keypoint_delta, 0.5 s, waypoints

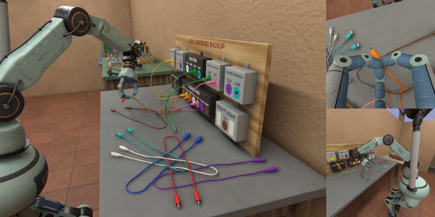R -199 328 1021, -15 82 -56, 31 57 76, 2, tips 0 -7 130, 9 4 133, -9 4 133. Base. Camera 424, -1 35 93, 100 4 0

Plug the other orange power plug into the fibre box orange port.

R500468547613500514595495509t500503498i489495492m511495491
